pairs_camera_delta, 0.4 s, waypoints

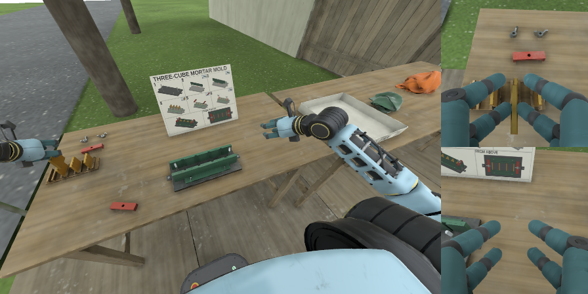R 194 -76 585, -37 -7 92, 87 -36 33, 30, tips 19 -23 131, 19 23 132, -19 23 131, -19 -23 131. L -619 16 533, -28 3 96, 91 -30 28, 19, tips 19 18 131, 19 -17 131, -19 -10 128, -19 10 128. Base. Camera 562, 0 -67 -75

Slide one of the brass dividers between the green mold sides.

R: position x=+0 y=+0 z=+0 grip=+1 index index_x=+0 index_y=+1 index_z=+0 middle middle_x=+0 middle_y=+1 middle_z=+0 ring ring_x=+0 ring_y=-1 ring_z=+0 | L: position x=+123 y=-10 z=-2 rotation rx=-1.6 ry=+1.8 rz=-0.3 grip=+1 thumb thumb_x=+0 thumb_y=-1 thumb_z=+0 index index_x=+0 index_y=+0 index_z=+0 middle middle_x=+0 middle_y=+11 middle_z=-5 ring ring_x=+0 ring_y=-11 ring_z=-5 | base forward=+0 left=+0 turn_left=+0.0
